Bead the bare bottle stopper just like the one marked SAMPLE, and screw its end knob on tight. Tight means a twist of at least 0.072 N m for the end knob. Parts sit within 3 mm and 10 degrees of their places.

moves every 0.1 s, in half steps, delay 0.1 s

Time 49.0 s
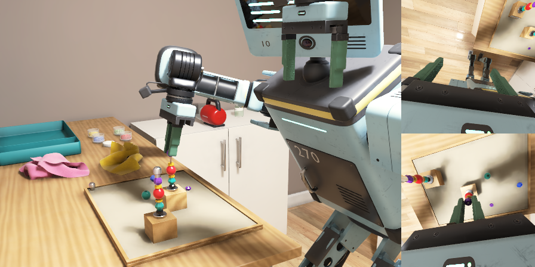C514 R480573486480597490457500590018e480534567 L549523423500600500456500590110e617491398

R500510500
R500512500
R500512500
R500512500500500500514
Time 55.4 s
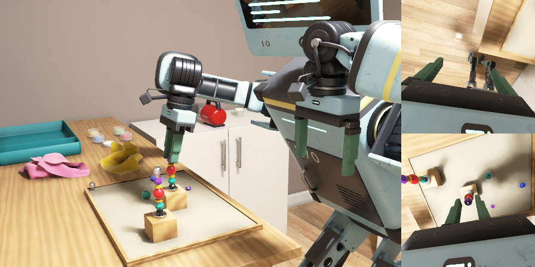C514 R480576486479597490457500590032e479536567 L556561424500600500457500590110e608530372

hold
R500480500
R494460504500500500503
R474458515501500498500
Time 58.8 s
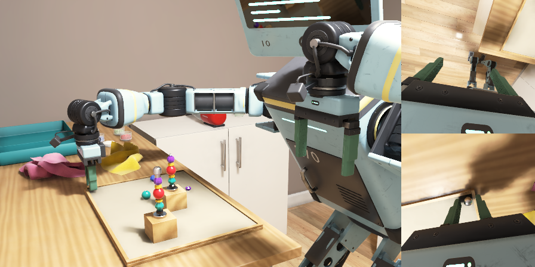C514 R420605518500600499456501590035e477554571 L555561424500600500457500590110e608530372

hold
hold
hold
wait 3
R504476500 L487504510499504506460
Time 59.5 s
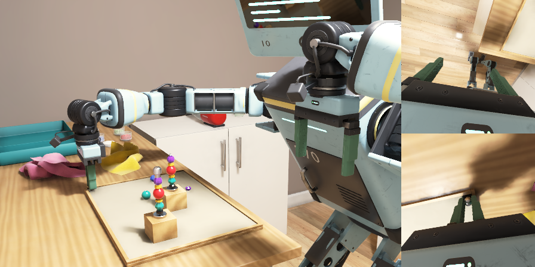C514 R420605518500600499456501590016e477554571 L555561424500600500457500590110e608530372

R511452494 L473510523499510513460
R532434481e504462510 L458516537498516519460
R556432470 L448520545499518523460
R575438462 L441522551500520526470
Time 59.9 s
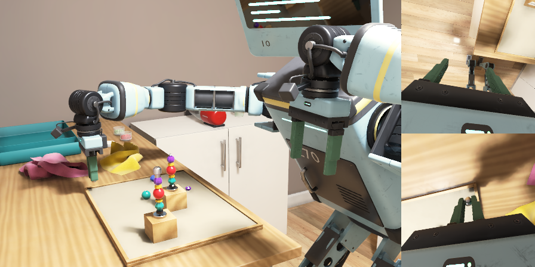C514 R425594515499600499456501590016e478547573 L548564429490599500465496594073e602530373

R584450455 L441522553502522527500e459498509
R588454453 L439522552502522527500e460496511
R590454451501502498500 L439520552499522528500
R590456451 L440520555499522528500
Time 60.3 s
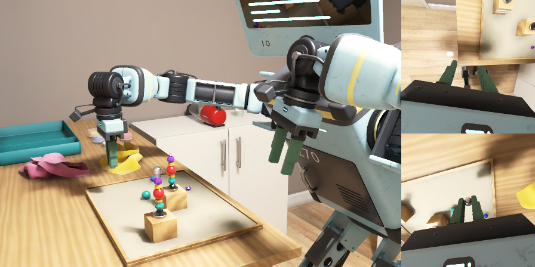C514 R444583506499600499457500590016e478542574 L535569441471596503482491598050e592529376

R589454449 L439520557501522529500
R588456451 L440522555502522527500
R588456451 L441520553502522527500
R588456453e510456467 L441520553501522529500
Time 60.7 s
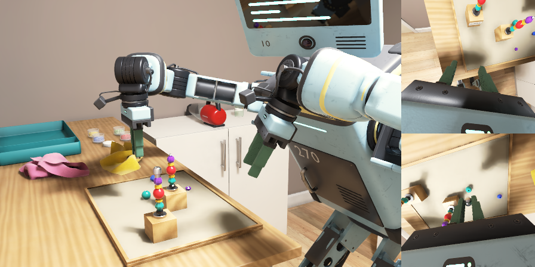C514 R463573495499600500457500590016e479537568 L522573453453588510500489599050e581532379

R582462456e514446467 L440520555501522529500
R562478468500500500500 L440518555499522528500
R540496478 L440520555499522528500e454526522
R518502488 L440520555501522529500e458528521
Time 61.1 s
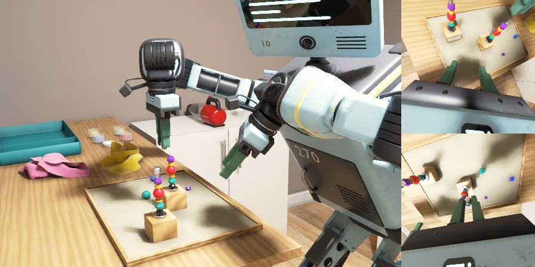C514 R479567487499600500457500590016e481529562 L509577465439577518519492598050e570538383

L442518554501520529500e458534523
L445518553500520526500e458536521
L449518548501518524500e467538521
L458514537500514520500
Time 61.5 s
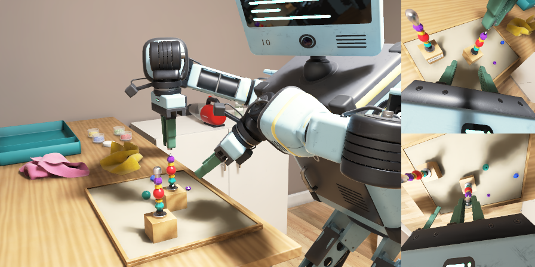C514 R481567486499600500457500590016e481529562 L498581475430565528534496594050e563543387

L473508523501510513500
L486504512499506506500
hold
hold
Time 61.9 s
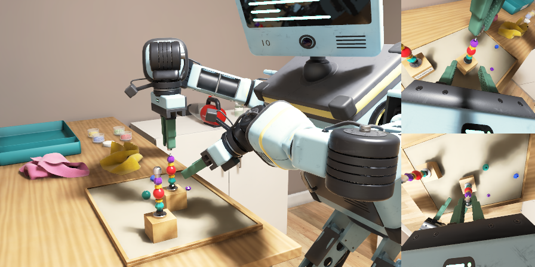C514 R480567486499600500457500590016e481529562 L492583481426558534542500591050e559548390

hold
R500502500
R500506500
R500510500
R500510500
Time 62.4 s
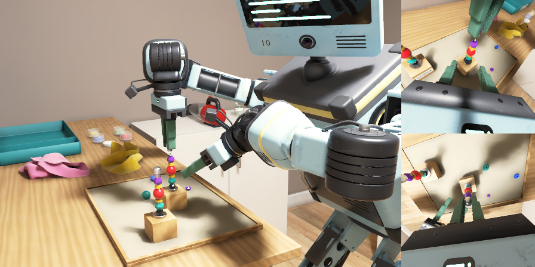C514 R480568486499600500457500590016e481530562 L492583481426558534542500591050e559548390

R500508500
R500508500
R500508500
R500508500
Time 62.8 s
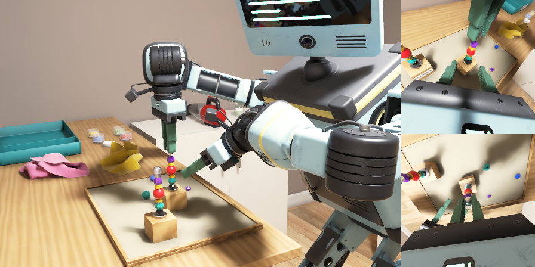C514 R481570486500600500457500590016e481531562 L492583481426558534542500591050e559548390

R500506500
R500500500
hold
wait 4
L489510506500500500496
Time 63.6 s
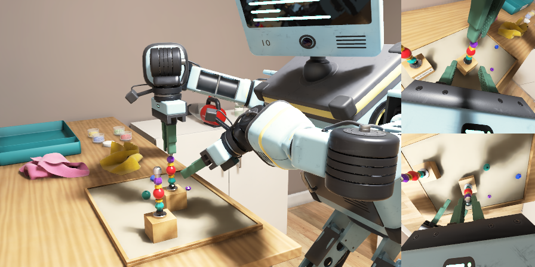C514 R481571486499600500457500590016e480531562 L492583481426558534542500591050e559548390

L476522511
L464534517
L459538520
L461534520
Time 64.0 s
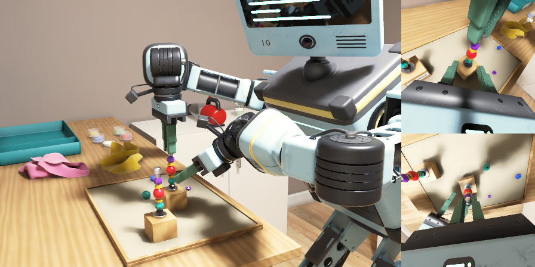C514 R481571486499600500457500590016e480531562 L485590485426558534542500591046e554553394

L470526515
L478520510
L483516508
L489510506
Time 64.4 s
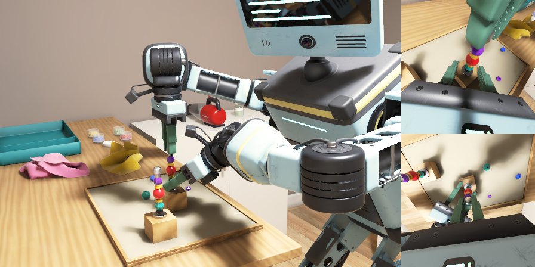C514 R481571486499600500457500590016e480531562 L480594487426558534542501591046e552556397

L497506503
hold
L501502498
hold
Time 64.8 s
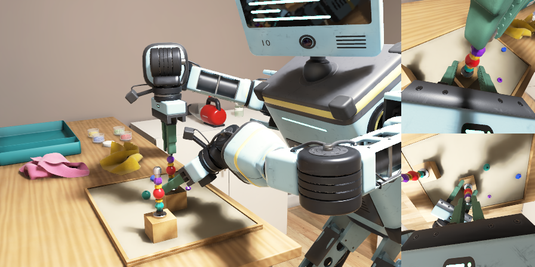C514 R481571486499600500457500590016e480531562 L479595488426558534542501591046e551557398

L500500500498500499474
hold
hold
hold
hold
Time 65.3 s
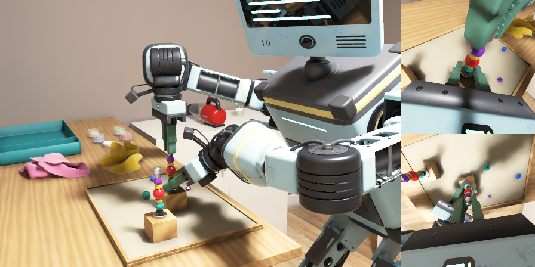C514 R481571486499600500457500590016e480531562 L479595488426558534542501591029e551557399

hold
R499500502500546500500
R499500502500590500500
R500500500500604500500e506482502
R500500500500606500500
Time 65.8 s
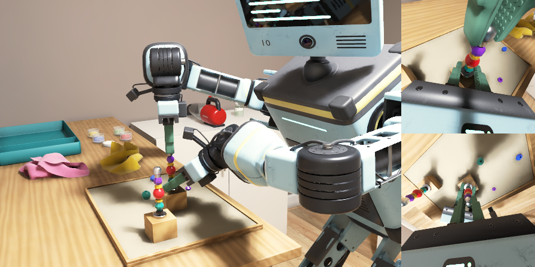C514 R480571486500600499509501600016e481529563 L479595488426558533542501591029e551557399

R500500500500610500500
R500500500500608500500e507480503
R500500500500606500500
R500500500500606500500
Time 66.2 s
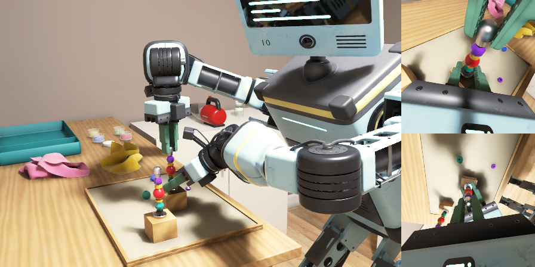C514 R481571486500600500579500562016e482525563 L479595488426558534542501591029e551557399

R500500500500608500500
R500500500500608500500e510476502
R500500500499606502500
R500500500499606502500
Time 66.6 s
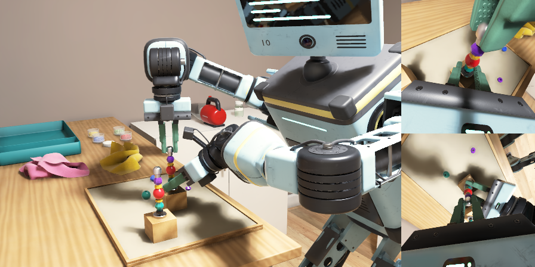C514 R481571486500600500599500484016e484520564 L479595488426558533542501591029e551557399

R500500500500606500500e511478500
R500500500500608500500
R500500500499608502500
R500500500499606502500e513474499
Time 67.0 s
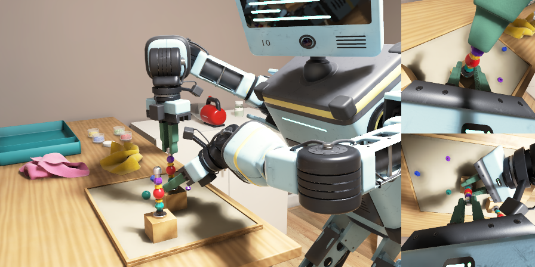C514 R481571486500600500564500424016e486517564 L479595488426558533542501591029e550557399

R500500500500606500500
R500500500500606500500
R500500500500608500500e517474496
R500500500500608500500 Le501494498
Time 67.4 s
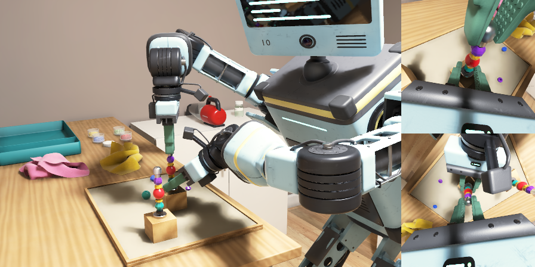C514 R481571486500600500479500402016e490510563 L479595488426558533542501591029e551557399

R500500500500608500500
R500500500500608500500
R500500500500608500500
R500502500500600500510e524470490
